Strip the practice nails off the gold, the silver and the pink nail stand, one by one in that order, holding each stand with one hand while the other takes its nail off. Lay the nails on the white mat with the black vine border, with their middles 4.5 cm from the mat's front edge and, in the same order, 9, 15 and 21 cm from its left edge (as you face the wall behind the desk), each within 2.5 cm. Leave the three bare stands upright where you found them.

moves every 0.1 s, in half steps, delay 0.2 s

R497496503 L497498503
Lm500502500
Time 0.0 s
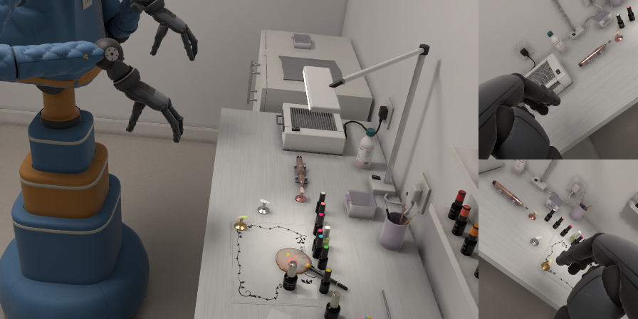C533 R466675546500600500600500497096t517487622i529606624m506607625r482607621e372621511 L467664646500600500400500503096t517513622i529394623m506393625r482393621e415668697

Lm500519499r501511502
R498498501 Lm500544486r504542495
Li500501500m500556464r505563468
Lm500543457r504553450
Lm500519468r501525456
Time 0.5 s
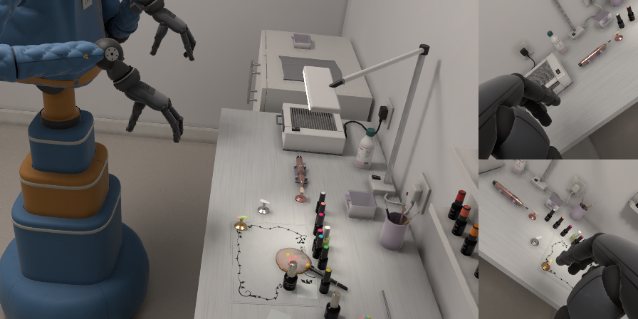C533 R466675546500600500600500497096t517487622i529606624m506607625r482607621e372621511 L467664646500600500400500503086t517513622i529394624m506426618r485421621e414668697

Lm500505486
Lm500501494r500501493
Lm500500495r500500495
Rm500498500 Lr500499496
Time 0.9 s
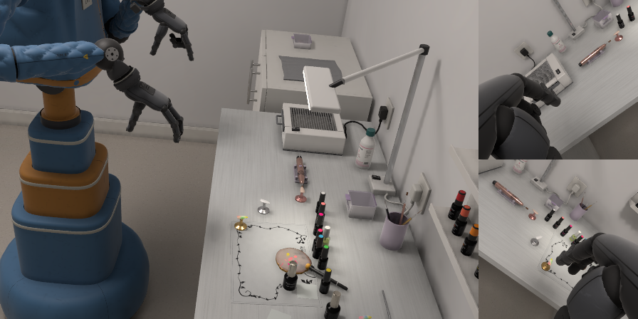C533 R466675546500600500600500497096t517487622i529606624m506607625r482607621e372621511 L467664646500600500400500503071t517513622i529395624m506456580r487460572e414668697

Rm500481499r501490501 Lm500500498
Rm500456486r504458495
Ri500499500m500444464r505437468
Rm500457457r504448448
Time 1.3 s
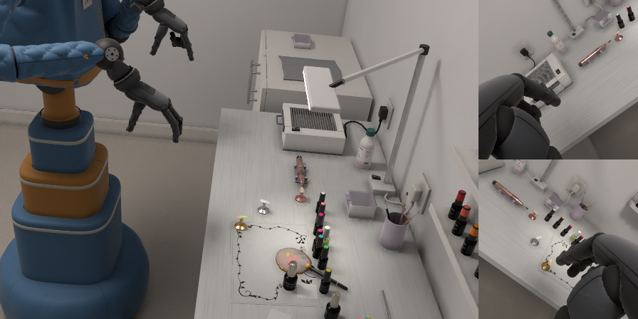C533 R466675546500600500600500497096t517487622i529606624m506595624r483601622e372621511 L467664646500600500400500503071t517513622i529395624m506456575r487460567e414668697

Rm500481468r501475453
Rm500495486
Rm500498494r500500492
Ri500499501m500500495 Li500501501
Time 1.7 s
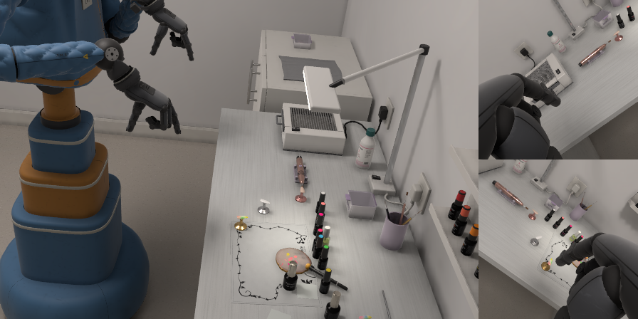C533 R466675546500600500600500497071t517487622i529605624m506544581r487540571e372621511 L467664646500600500400500503071t517513622i529395624m506456575r487460567e414668697

R514502501500494500500t500506502i499489502 L515506496493500501500t500494502i499511502e511498507
R538512502499486498500t500511502i498483500 L538518483484498503500t500489502i498517502e524494519
R558518498497482500500t500512502i499486499e554508499 L553526479477496507500t500488501e529490525
R564520496497480500500t500511500i499490493e550546516 L553528479474496506500t500488500i499509499e528492526
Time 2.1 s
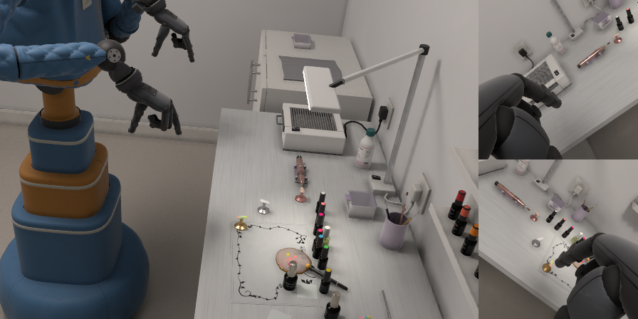C533 R467676546500600500600500499069t517488622i529602625m506544575r487540567e374621511 L469665645500600498400500503068t517512622i529398625m506456575r487460567e415668698

R567522499499476498500t500510494i499490486e552556524 L549528480472496508500t500490499i499509499e523492528
R576526497499472498500t500509491i499489486e564556530 L553528479470494507500t500488500i499510500e527490529
R588530496497470497500t500511485i499490491 L560530475467494507500t500487500i499512500e530488532
R590532498496470498500t500511488i499490497 L565534474465494508500t500488500i499512500e531486531
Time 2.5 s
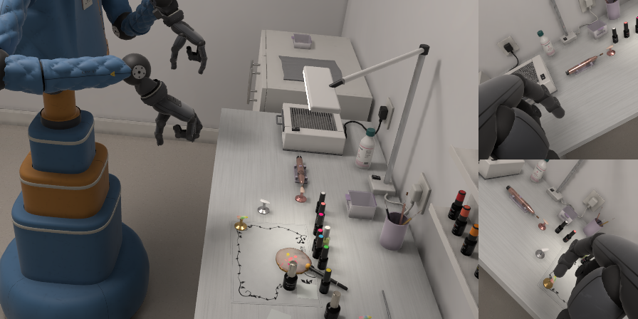C533 R481681545500600499599501514044t517503623i527582618m506544575r487540567e385627513 L480672639494598481400494501044t517497623i527415625m506456575r487460567e421666703

R585526499496472498500t500511492i499489499 L565534474464494510500t500490500i500505500e532482528
R572522499499474498500t500510497i499495500 L562536474464494510500t500492500i500505500e532480525
R555518500499480498500t500510499i499495500 L561536473464494507500t500501500i500501500e534478519
R528508500499490498500t500500499i500499500 L563534473464494507500t500500499i499507499m500500499r500500498e531480505
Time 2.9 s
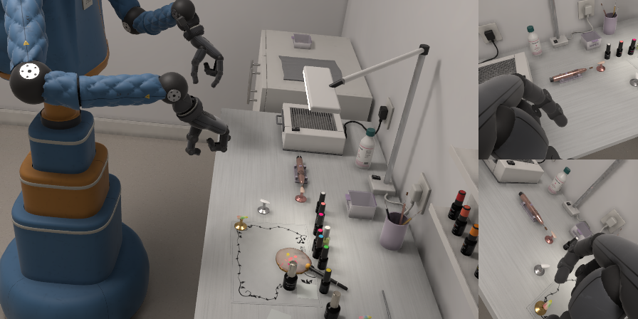C533 R503689544500600497592501538021t517519608i526567609m506544575r487540567e403637521 L496680631488588454401486499023t517481624i526428625m506456575r487460567e428663710

R507500499499496498500t501500499i500496498m500500497r500500497 L563534473465494508500t500499500i500502500m500500501r500500499e522482486
Rt500499500i500499500m500499500r500500499 L559534474470496507500t500496500m500500501
R497496503t500502500m500500501 L553530476475496505500t500496500m500500501r500500501
Rt500504501i500500501m500500502r500500502 L531516487486496502500t500499500i500502500m500500499
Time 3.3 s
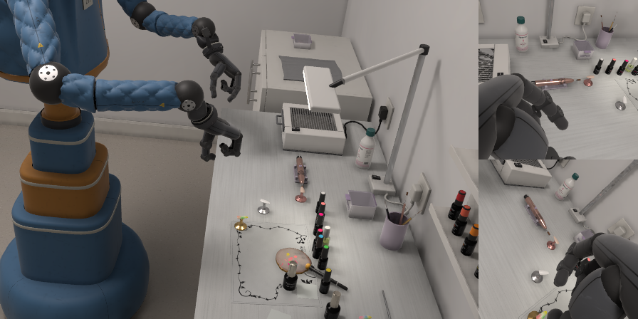C533 R509691543501600496589501545015t518523607i526564608m506544573r487540566e412639526 L510688624485573433402479499019t517480623i525432625m506456575r487460566e435659711

Rt500504500r500500501 L507504496t500495499i499506498m500500497r500500498
Rt500501500i500499500 Lt499500500i500501500m500500499r500501500
Rt500502499i500497499m500500498r500500498 Lt499499500i500497500m500500501r500500501
Rt500499500i500499500m500499500r500501500 L498496501t500501501
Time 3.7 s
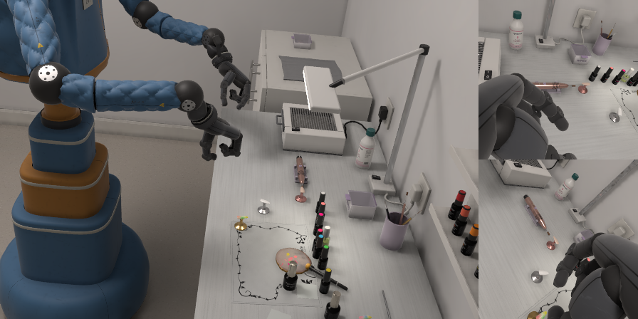C533 R509691543501600496589501545011t518527608i526564609m506544575r487540567e412639526 L516691621485566427403477500013t517476623i525435624m506456574r487460566e437656706

Rt500502499i500498499m500500499r500500499
Rt499501500i500502500m500500501r500500501 L498494501
R497494503
Rt500501501
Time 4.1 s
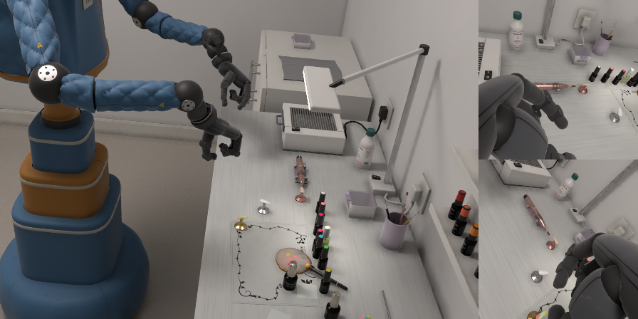C533 R509691543501600496589501545009t518527607i525562608m506544574r487541566e411639526 L516691621485566427403477500016t517477624i526431625m506456575r487460567e437656706

L497496503
hold
hold
R497502503 L497502503e499506493
R497514503e503522503 L497514503e493524485
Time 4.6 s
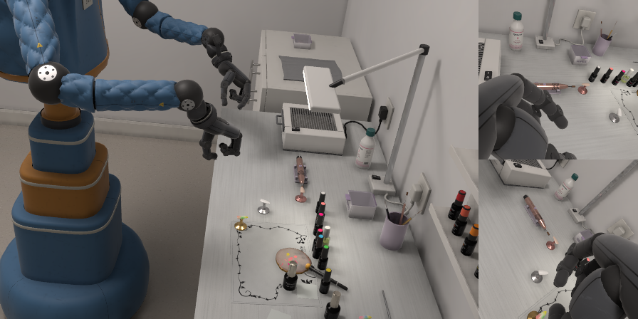C533 R509691543501600496589501545009t517529608i526564609m506544575r487540566e411639526 L516691621485566427403477500016t517477624i526431625m506456575r487460567e437656706

R498532501e504540505 L497532500e489542478
R498544501e502550506 L498546501e488552476
R497550503e502552506 L498550501e488552476
R497544503e503548503 L497544503e492548481
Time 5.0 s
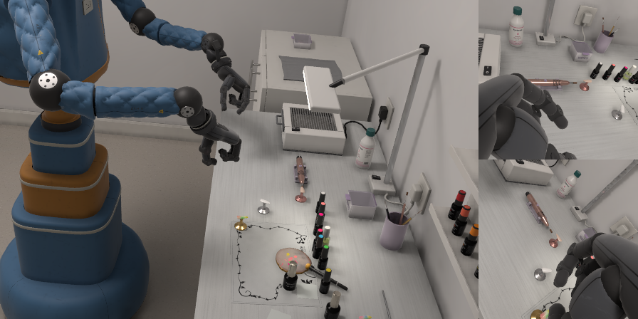C533 R509697543501600496589501545009t517529608i526564609m506544575r487540566e411643526 L515696621485566427403477500016t517477624i526431625m506456575r487460567e435661703

R498534501e504544502 L497536503e493546482
R498526501e504540499 L497528503e494546484
R497514503e503530497 L498514501e494536484
L498500501e497516487
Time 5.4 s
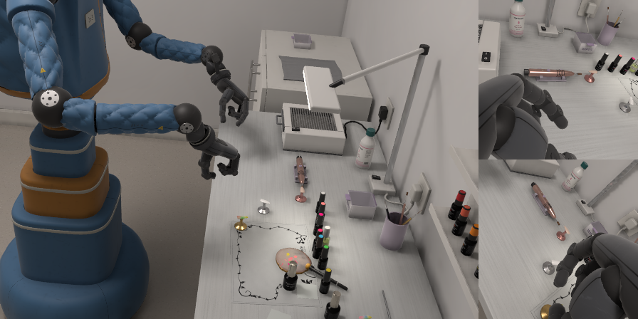C533 R509706543501600496589501545009t517529608i526564609m506544575r487540566e411654527 L516706621485566427403477500016t517476624i526431625m506456575r487460567e433673699

hold
hold
hold
hold
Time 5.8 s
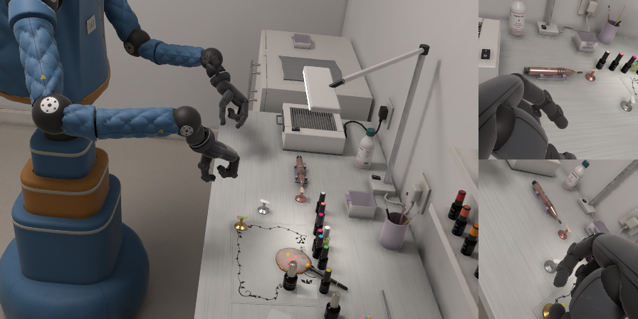C533 R509707543501600496589501545009t517529608i526564609m506544575r487540566e411658526 L515707621485566427403477500016t517476624i526431625m506456575r487460567e431678697

R498496501 Le510496512
Le524490532
Le532484544
Le535480544
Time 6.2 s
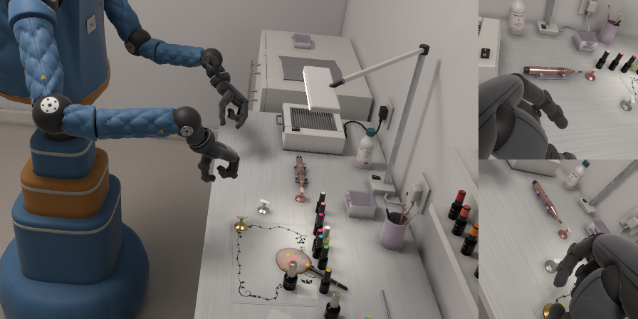C533 R509708543501600496589501545009t517529608i526564609m506544575r487540566e411658526 L515707621485566427403477500016t517476624i526431625m506456575r487460567e432678698

Le536478543
Le536474540
Le535470536
Le536466530
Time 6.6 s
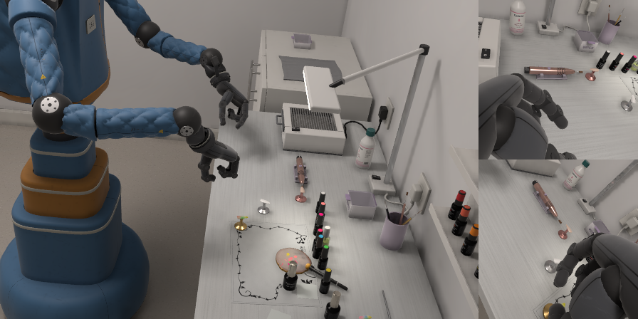C533 R509707543501600496589501545009t517529608i526564609m506544575r487540566e411658526 L515707621485566427403477499016t517476624i526431625m506456575r487460567e439674708

Le536464527
Le536462524
Le535460520
Le534458516
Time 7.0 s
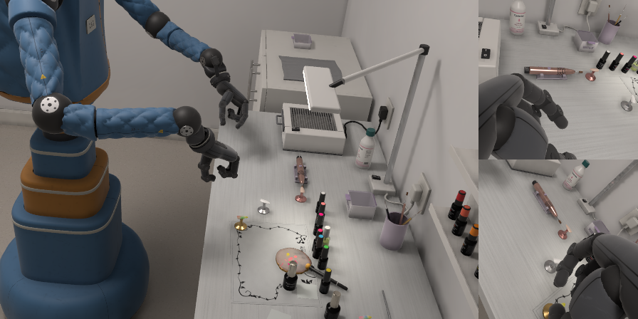C533 R509707543501600496589501545009t517529608i526564609m506544575r487540566e411658526 L515707621485566427403477499016t517476624i526431625m506456575r487460567e446667715

Le532456513
Le531456508
Le529454504
Le530454501
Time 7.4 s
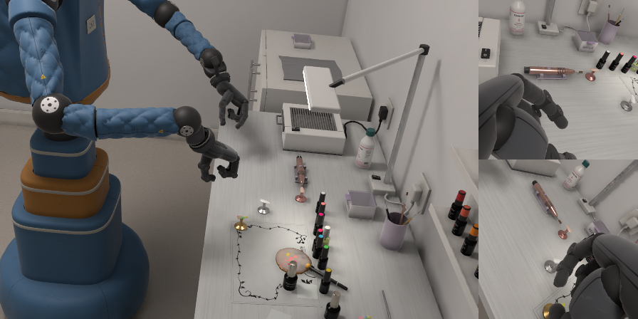C533 R509707543501600496589501545009t517529608i526564609m506544575r487540566e411658526 L516707621485566427403477499016t517476624i526431625m506456575r487460567e453659720

Le527454498
Le519466495
hold
hold
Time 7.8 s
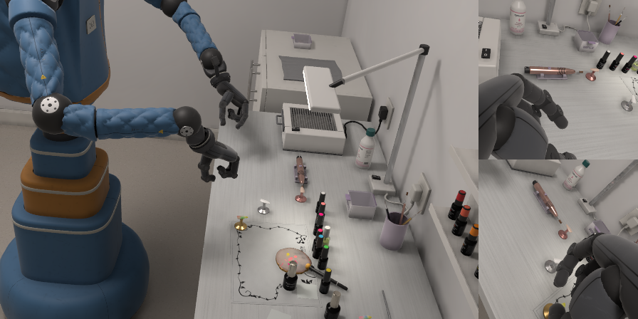C533 R509708543501600496589501545009t517529608i526564609m506544575r487540566e411658526 L516708621485566427403477499016t517476624i526431625m506456575r487460567e459649721

hold
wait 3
Re503506500 Le503502500
L497496503
Re504510499 Le505506503
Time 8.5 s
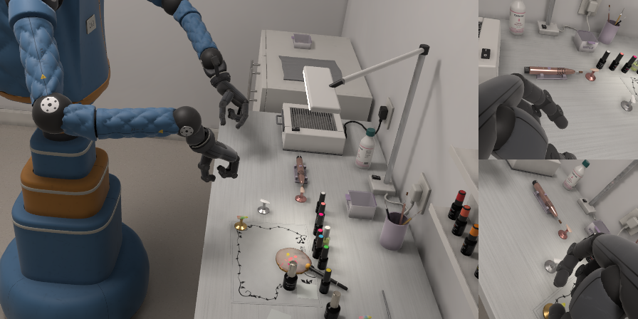C533 R509707543501600496589501545009t517529608i526564609m506544575r487540566e411658526 L516707621485566427403477500016t517476624i526431625m506456575r487460567e460647720

Re505510496 Le505508503
R497496503e505512496 Le507510505
Re505512496 L498494501e507508505
Re505514496 Le507510505
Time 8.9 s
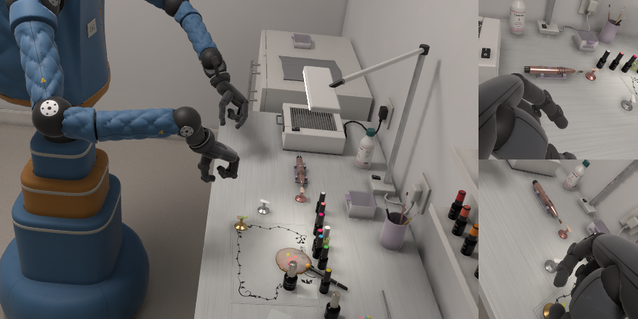C533 R509708543501600496589501545009t517529608i526564609m506544575r487540566e411659525 L515707621485566427403477499016t517476624i526431625m506456575r487460567e461649722

Re506514495 Le508512506
R498494501e506516495 Le508514506
Re506518495 Le511514507
Re506518492 Le511514507
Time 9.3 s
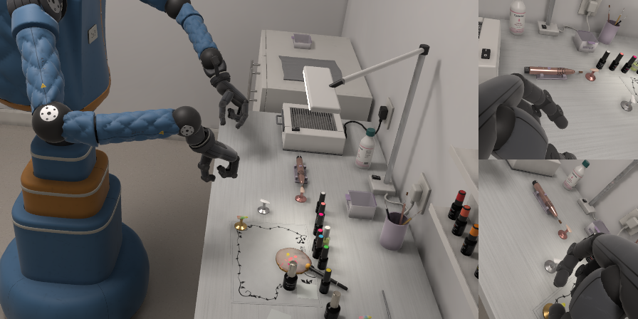C533 R509707543501600496589501545009t517529608i526564609m506544575r487540566e411662524 L515707621485566427403477499016t517476624i526431625m506456575r487460567e463651723

Re506520492 Le512518508
Re508522494 Le512518508
Re508522494 Le512518508
Re509522492 Le512520508
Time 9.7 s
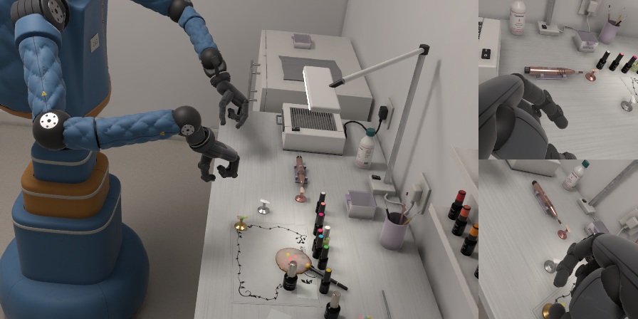C533 R509707543501600496589501545009t517529608i526564609m506544575r487540566e412666522 L516707621485566427403477499016t517476624i526431625m506456575r487460567e465655725

Re509524492 L498494501e515522508
Re511526491 Le515522508
Re511526491 Le516522507
R497494503e511526491 Le516522507
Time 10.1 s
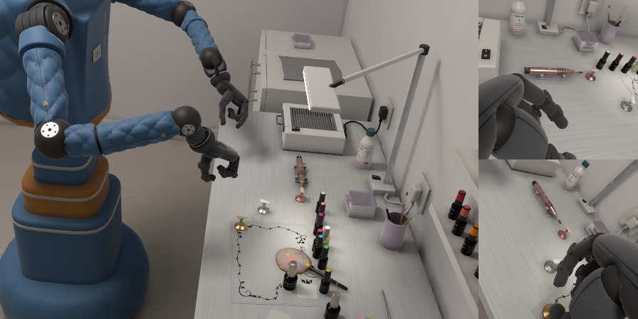C533 R509707543501600496589501545009t517529608i526564609m506544575r487540566e413671520 L516707621485566427403477499016t517476624i526431625m506456575r487460567e467660728

Re512526493 L497496503e516522507
Re512526493 Le516524507
R498496501e515528493 Le517524504
Re515528493 Le517524504
